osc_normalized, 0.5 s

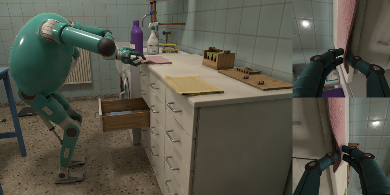R 587 -122 888, 98 1 -21, 21 1 98, 2, tips 0 -12 147, 12 7 147, -12 8 148. L 587 74 889, 98 1 -22, -22 0 -98, 3, tips 0 19 144, 12 -2 146, -12 -1 147. Base. Camera 309 -1533 1133, 19 92 -34, 98 -21 -1

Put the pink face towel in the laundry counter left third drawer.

[-0.051, -0.002, 0.310, -0.003, 0.379, 0.001, 1.00, 0.000, 0.000, 0.000, 0.000, 0.000, 0.000, 0.000, 0.000, 0.000, -0.046, 0.005, 0.312, -0.001, 0.396, -0.004, 0.99, 0.000, 0.000, 0.000, 0.000, 0.000, 0.000, 0.000, 0.000, 0.000, 0.000, 0.000, 0.000]
